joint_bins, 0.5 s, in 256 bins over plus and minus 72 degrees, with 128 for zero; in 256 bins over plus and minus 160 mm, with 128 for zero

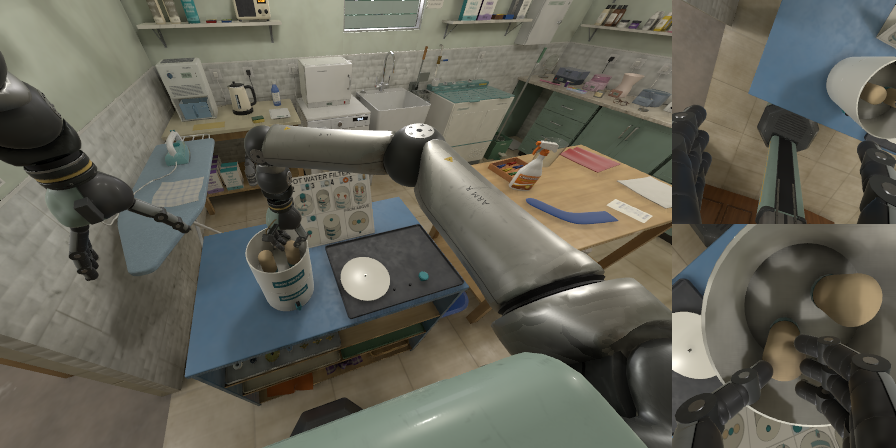R joints 94 6 -97 71 -85 6 94, 579 -6 1095, 1 -1 -100, 48 88 -1, 23, tips 0 -19 144, 23 18 146, 0 22 146, -23 16 146. L joints 145 40 -131 111 -76 36 -99, 485 260 1291, 0 1 -100, 35 -94 -1, 126, tips 0 76 145, 23 -74 147, 0 -74 147, -23 -74 147. Torso joints 890. Base. Head -16 46. Camera 133 -22 1618, 67 -19 -72, -27 -96 0

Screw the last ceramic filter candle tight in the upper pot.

128 129 129 129 128 127 148 15 128 128 128 128 128 128 128 128 128 128 128 128 128 128 128 128 128 128 128 255 128 128 128 128 128 128 128 128 128 128 128 128 128 128 128 128 128 128
